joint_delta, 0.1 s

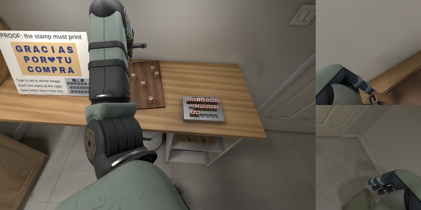R joints 170 65 38 136 82 1 -11, 398 -338 203, 0 0 -100, 94 -35 0, 81, tips 13 -10 103, 18 89 104, 3 90 105, -11 90 102. L joints 145 50 -44 76 10 -9 8, 328 752 61, 0 0 -100, -23 -97 0, 4, tips 13 -27 105, 14 -51 106, 5 -37 58, -8 -34 52. Torso joints 717. Base. Head 58 54. Camera 91 64 580, 31 49 -81, 85 -53 0

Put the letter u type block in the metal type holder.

L547466466518496473488496t502484495i502516494m500500498r500500499 B500500500 E499500
